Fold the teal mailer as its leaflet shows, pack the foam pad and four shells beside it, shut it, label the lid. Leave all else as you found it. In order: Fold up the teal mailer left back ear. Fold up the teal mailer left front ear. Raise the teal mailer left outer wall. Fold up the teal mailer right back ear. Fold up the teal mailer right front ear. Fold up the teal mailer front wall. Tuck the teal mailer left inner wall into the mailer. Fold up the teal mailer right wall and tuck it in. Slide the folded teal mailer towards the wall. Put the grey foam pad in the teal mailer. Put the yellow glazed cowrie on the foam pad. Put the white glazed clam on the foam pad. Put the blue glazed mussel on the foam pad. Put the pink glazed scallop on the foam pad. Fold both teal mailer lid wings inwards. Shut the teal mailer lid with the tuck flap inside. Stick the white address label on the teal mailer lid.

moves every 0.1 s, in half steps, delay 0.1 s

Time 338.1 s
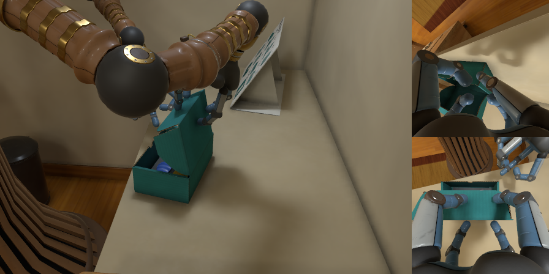C532 R496620482456589513580532551084t500448679i552500679m500552679r448500679e473559384 L463653517534576445488562577014t500500679i534500632m500466632r466500632e388575642

Ri496502499 L470508484484458483500e378602466
L470510484484456483500e373602451
Re506492506 L472510481483456482500e375594436
L481520458485466486500e402592415
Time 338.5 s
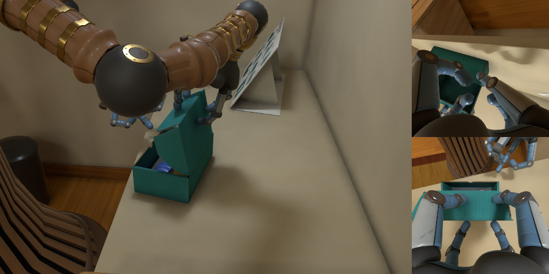C532 R496620482456589513580532551084t500448679i552500679m500552679r448500679e473559384 L458654513560563451474574562014t500500679i534500632m500466632r466500632e361597636

L493536430492476490500e438592395
Ri496502499 L508544421496484495500
L519540423
L526528446
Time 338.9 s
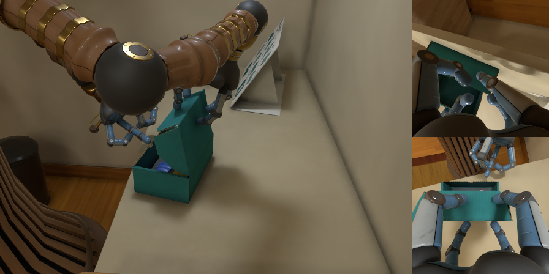C532 R496620482456589513580532551084t500448679i552500679m500552679r448500679e473558384 L459660499571556457469580552014t500500679i534500632m500466632r466500632e347615616

L532512475
L523502493
L507500500
Ri496501499 L499500502t500499499
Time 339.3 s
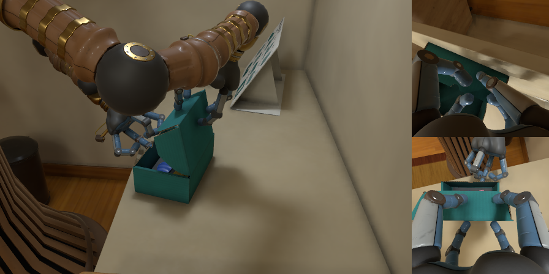C532 R496620482456589513580532551085t500448679i552500679m500552679r448500679e473558384 L464663493571556457469579552014t500500679i534500632m500466632r466500632e351620606

Lt500501500
hold
Rm501499500 Lt500501500
hold
L499502502
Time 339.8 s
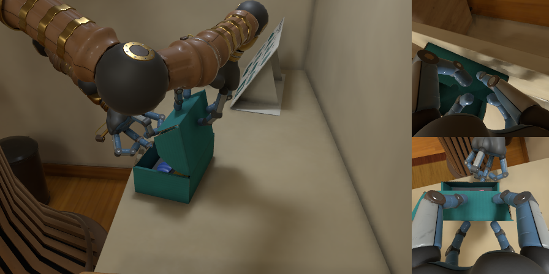C532 R496620482456589513580532551085t500448679i552500679m500552679r448500679e473558384 L464663493571556457469579552015t500500679i534500632m500466632r466500632e351620606

hold
hold
R477508507492500479500
R455518513485500458500m500498500
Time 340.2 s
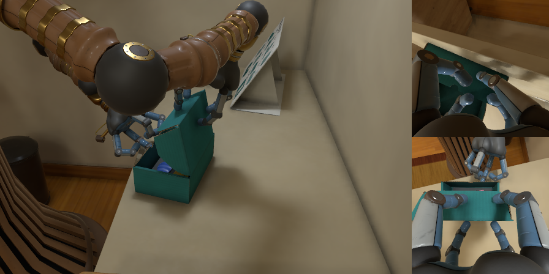C532 R496620482456589513580532551085t500448679i552500679m500552679r448500679e473558384 L464663493571556457469579552014t500500678i534500632m500466632r466500632e351620606

R446520516485500451500m500499500
R449524516487500452500
R452528513487500455500
R458530512489500461500i497502500
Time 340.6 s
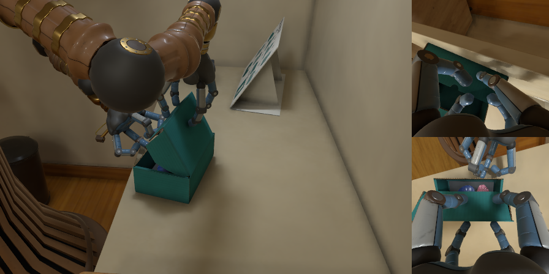C532 R487625485488599503587509548084t500448679i551500678m499552679r448500679e472555381 L464663493571556457469579552015t500500678i534500632m500466632r466500632e351620606

R474518508493500477500m501499500
R491506504498500492500 L497498501
hold
Ri498502500
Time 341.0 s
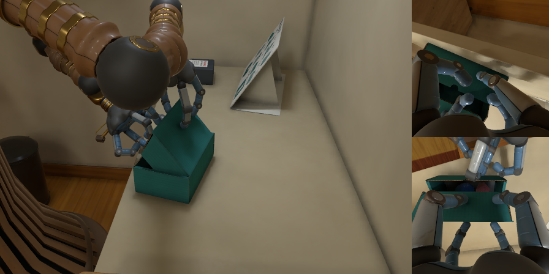C532 R482629486507600498588494548084t500448679i550500678m499552679r448500679e474556383 L464663493571556457469579552015t500500678i534500632m500466632r466500632e351620606

R497502501497500498500
R486518503493502484500i499502500e514500523
R474534508490502470500m501499500
R469542509488502465500
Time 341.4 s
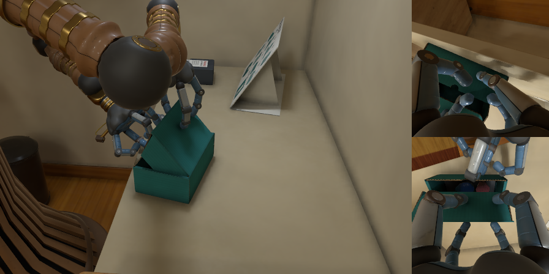C532 R481631486512599497587491548084t500448679i551500679m500552679r448500679e475556385 L464663493571556457469579552015t500500678i534500632m500466632r466500632e351620606

R472540508491500469500
R482524506494500482500
Ri498503500m502498500r501499500
R500502500m503498500
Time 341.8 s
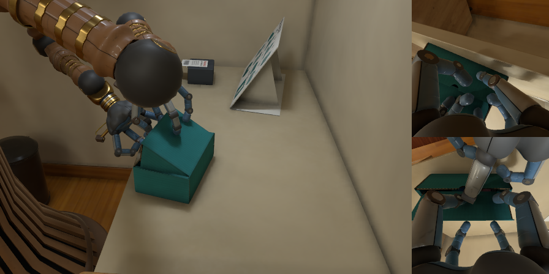C532 R477638488533594491584475549085t500448679i552499679m499553679r447501679e478560394 L464663493571556457469579552015t500500678i534500632m500466632r466500632e351621606

R500502500r502498500
hold
R497504501t500501500i497504499
R495510501502500508500m503498499r502498500
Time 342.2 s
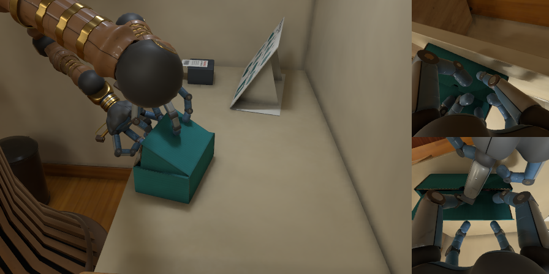C532 R477638488533594490584476549085t500448679i552499679m499552679r448501679e478560394 L464663493571556457469579552015t500500678i534500632m500466632r466500632e351620606

R493516500506500520500
R494514499510500541500
R496510500515502553500m503498500r502498500 L490496513
R496512502515502542500m503497500r500499500e473508463 L467484548
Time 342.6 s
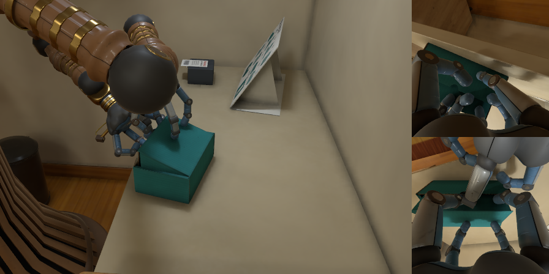C532 R476641488518598494587487548085t500448679i552501679m500553679r449500679e475561390 L464663494571556457469579552015t500500678i534500632m500466632r466500632e351620606

R493520503510500527500i498501499m502497500r499501500 L454470584
R491524504506500518500i499500499 L472456605497494501500e461446584
R493520503504500512500i501498500 L499450609495488504500e469450567
R497512501503500507500i502497501m500499500 L515446607496486507500e478452559
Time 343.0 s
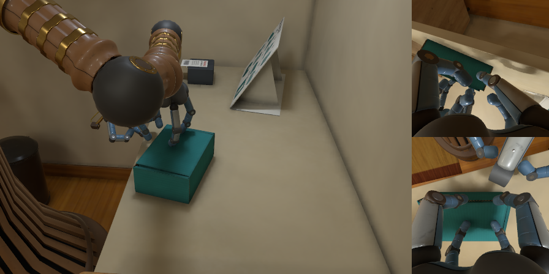C532 R474645488495600501588504547082t500448679i550503678m502550679r449500679e471564384 L458657509572556459467579551015t500500678i534500632m500466632r466500632e344612621

R497498498m499501501 L519444607496484507500e482450557
R498476496m498501501 L521444608497484505500
R501456491m498501500 L520444610497484505500
R503450476m499501500 L518444609497484505500
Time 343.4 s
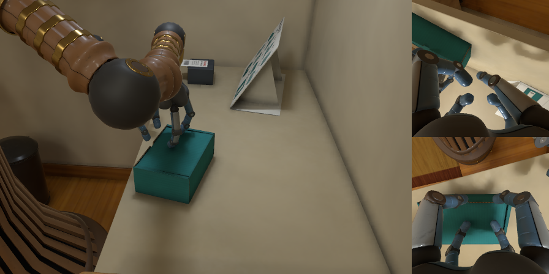C532 R474644488492600502588506547082t500448679i551500679m501551679r448500679e470564383 L462646533573559465458579544015t500500678i534500632m500466632r466500632e339600634

R506456464 L516448601497484505500
R507460457 L512458580498486503500
R507462457 L509472555499490502500
R505470465e490472473 L504486524
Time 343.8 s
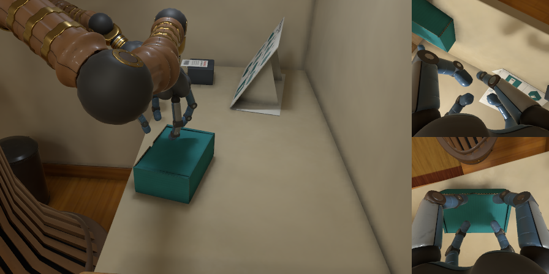C532 R475634481492600503588505547083t500448679i552500679m500551679r448500679e468558376 L466635555574561472450578537015t500500678i534500632m500466632r466500632e336589644

R505480477 L501494505
R502490489
hold
R498500499
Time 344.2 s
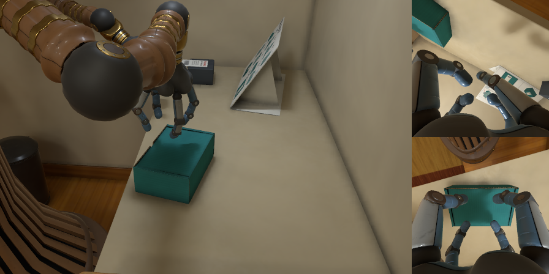C532 R476629476492600503588506547083t500448679i552500679m500551679r448500679e465554371 L467633559575561473449578536015t500500678i534500632m500466632r466500632e335587646

hold
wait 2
L497500498
R497498498
hold
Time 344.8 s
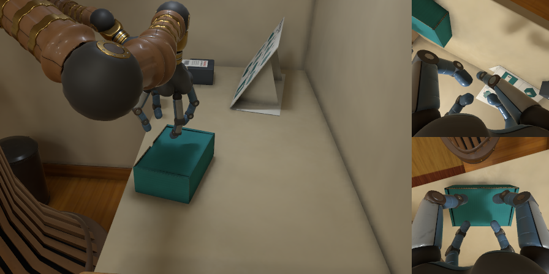C532 R476630476492600503588506547083t500448679i552500679m500551679r448500679e465554371 L466633558575561473449578536015t500500678i534500632m500466632r466500632e335587645

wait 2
Lt500509504i503500508m500498507r498500507
Lt500540512i516500531m500484530r484500530
Lt500578510i547500546m500453546r454500546
Lt500590499i567500538m500432538r433500538
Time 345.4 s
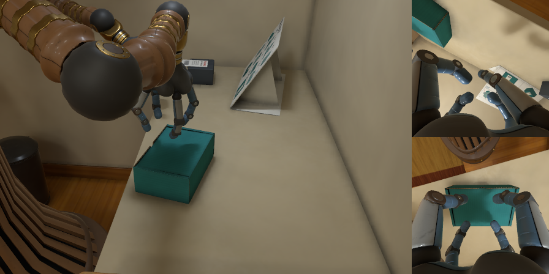C532 R476630476492600503588506547083t500448679i552500679m500551679r448500679e465554371 L466633558575561473449578536029t500512684i537500642m500463642r463500642e335587645

Lt500571489i555500518m500445518
hold
Li514500498m500486498r486500498
Lt500504498
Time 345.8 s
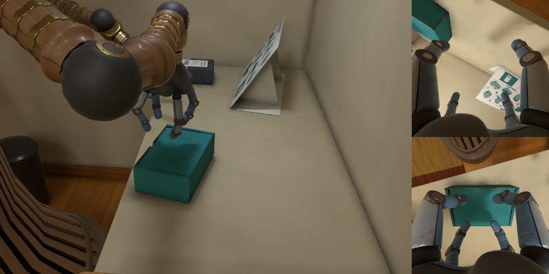C532 R476630476492600503588506547083t500448679i552500679m500551679r448500679e465554371 L466633558575561473449578536188t500605681i602500680m500398680r398500680e335587645

Lt500503499m500495499
Lt500497500i499500499m500501499r501500499
Lt500486504i487500504m500513504r514500504
Lt500471508i486500504m500519505r515500504
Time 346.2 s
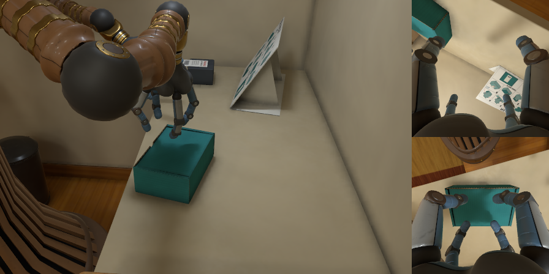C532 R476630476492600503588506547083t500448679i552500679m500551679r448500679e465554371 L466633558575561473449578536195t500610679i609500679m500391679r391500679e335587645

Lt500471507i485500504m500519505r515500504
Lt500471504i491500501m500519503r510500501
Lt500470501i494500500m500519502r507500500
Lt500470500i495500500m500519502r506500500
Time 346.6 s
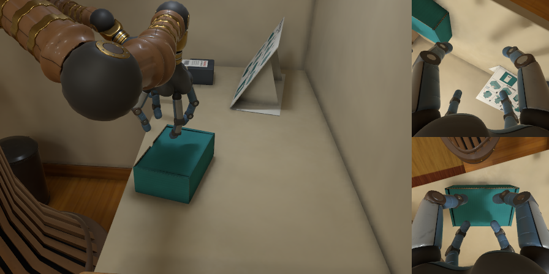C532 R476630476492600503588506547083t500448679i552500679m500551679r448500679e465554371 L466633558575561473449578536146t500577687i593500683m500412684r408500683e335587645

Lt500471497i494500500m500519501r506500500
Lt500479496i494500500m500519500r506500500
Lt500485495i494500499m500519499r506500499
Lt500489494i495500499m500518498r505500499
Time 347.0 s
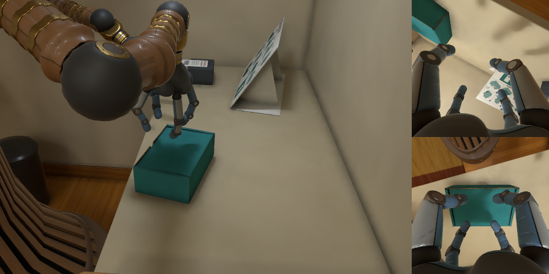C532 R476630476492600503588506547083t500448679i552500679m500551679r448500679e465554371 L466633558575561473449578536087t500541685i586500683m500434686r416500683e335587645

Li495500499m500518497r505500499
Lt500496497i494500499m500518496r505500499
R498498499500498500500t500502500i498500500m500498500r501500500 L498496503i498500499m500507498r502500499
R501494491500488500500t500507500i492500500m500492500r507500500 L499480537498494503500i498500499m500507498r502500499
